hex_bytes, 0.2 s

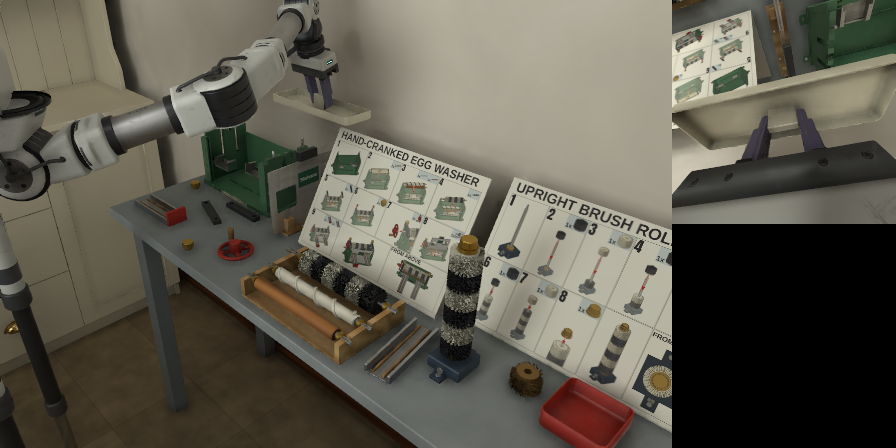R -36 423 1351, 18 97 17, -70 0 71, 36. Base. Camera 1529, 0 49 87, 100 0 0

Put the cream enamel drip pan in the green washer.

800800800800800800CE870A9F1802
